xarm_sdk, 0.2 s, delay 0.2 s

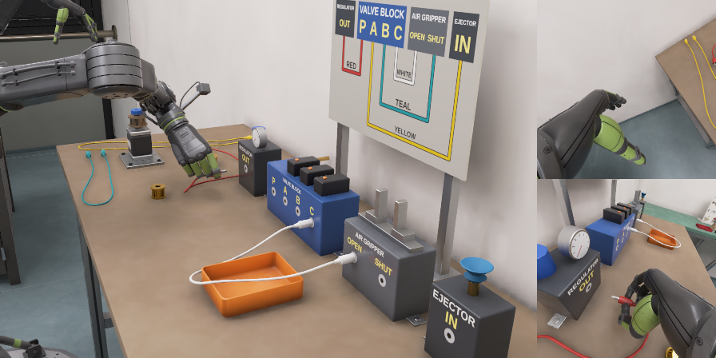R 498 -355 45, 40 -8 -91, -19 -98 1, 2, tips 18 34 106, 19 57 107, 7 45 63, -10 43 55, -22 42 50. L 429 375 286, 0 0 -100, -100 0 0, 96, tips 15 12 123, 21 -106 124, 4 -106 125, -13 -107 122, -28 -104 102. Base. Camera -90 -1432 508, 53 77 -36, 82 -57 0
right.set_servo_cartesian([498.4, -355.5, 44.9, 179.5, -24.3, -10.6])
right.set_gripper_position(18)
right.move_thumb(18.0, 34.1, 106.1)
right.move_index(19.2, 57.1, 107.4)
right.move_middle(6.6, 45.1, 62.7)
right.move_ring(-9.9, 43.0, 55.4)
right.move_little(-22.1, 42.0, 50.2)
left.set_servo_cartesian([429.5, 375.2, 286.1, 179.9, -0.1, -90.0])
left.set_gripper_position(850)
left.move_thumb(15.0, 12.0, 123.1)
left.move_index(21.1, -105.6, 124.2)
left.move_middle(4.0, -106.2, 125.3)
left.move_ring(-12.6, -106.9, 121.5)
left.move_little(-28.1, -104.4, 102.2)
base.move(0.0, 0.0, 0.0)

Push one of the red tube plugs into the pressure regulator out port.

right.set_servo_cartesian([512.6, -358.2, 46.1, 179.6, -22.7, -12.2])
right.set_gripper_position(0)
right.move_thumb(18.9, 40.1, 103.1)
right.move_index(19.3, 51.0, 104.6)
right.move_middle(6.6, 45.3, 63.4)
right.move_ring(-10.1, 43.2, 55.9)
right.move_little(-21.8, 42.0, 50.2)
left.set_servo_cartesian([429.6, 375.1, 286.0, 179.9, -0.1, -90.0])
base.move(0.0, -0.2, 0.0)
